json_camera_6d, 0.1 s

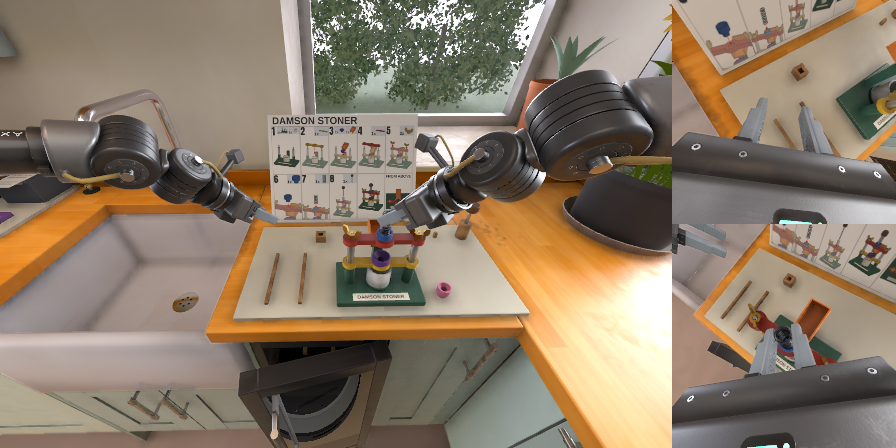R 104 -13 481, -51 28 82, 68 -45 58, 20. L -171 -23 596, 46 28 84, 73 42 -54, 41. Base. Camera 510, 0 -79 -62
{"right": {"position": [0.104, -0.013, 0.481], "rotation": [-0.526, -0.850, -0.040, 0.683, -0.449, 0.576], "gripper": 0.020}, "left": {"position": [-0.171, -0.023, 0.596], "rotation": [0.509, -0.861, 0.011, 0.726, 0.423, -0.542], "gripper": 0.041}, "base": [0.000, 0.000, 0.000]}

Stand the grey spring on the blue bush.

{"right": {"position": [0.104, -0.012, 0.482], "rotation": [-0.525, -0.850, -0.040, 0.683, -0.449, 0.576], "gripper": 0.016}, "left": {"position": [-0.171, -0.023, 0.596], "rotation": [0.509, -0.861, 0.011, 0.726, 0.423, -0.542], "gripper": 0.041}, "base": [0.000, 0.000, 0.000]}
